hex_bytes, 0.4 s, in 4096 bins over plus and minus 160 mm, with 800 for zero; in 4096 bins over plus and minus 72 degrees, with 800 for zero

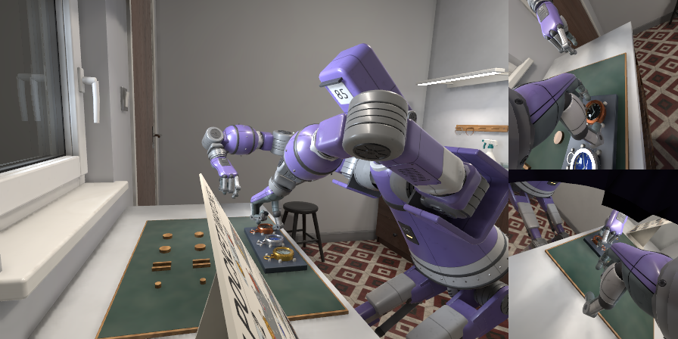R -81 253 1002, 0 100 0, 54 -1 -84, 34, tips 15 13 110, 16 81 110, 7 43 74, -10 40 66. L 44 299 829, 0 100 -1, 69 -1 -72, 33, tips 15 -13 110, 15 -80 110, 6 -43 74, -10 -40 66. Base. Camera 1114, 0 15 99, 100 -3 0

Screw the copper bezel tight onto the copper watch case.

800800800800800800A5B8008008008008008008008008008008008007F27F58067FE803485AD280D7E77D980F81A7DA800800800800800800800800800
